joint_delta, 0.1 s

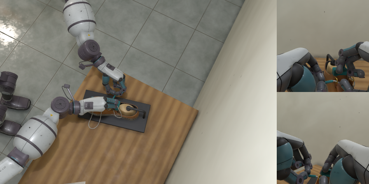R joints 95 45 -94 113 -18 -53 116, 794 -34 103, 58 39 -71, 79 -5 61, 3, tips 24 41 133, 26 75 136, 8 54 93. L joints 93 46 -86 106 12 -33 107, 802 14 83, 25 -61 -75, -96 -4 -29, 0, tips 24 -48 132, 29 -66 134, 9 -55 80. Torso joints 431. Base. Camera 935 -516 1613, -2 35 -94, 98 19 5

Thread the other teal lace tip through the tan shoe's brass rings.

R507502501506509498495501t500500500i500500500m500500500 L512513491500507513501501t500498499i500502499m500500500 B500500500
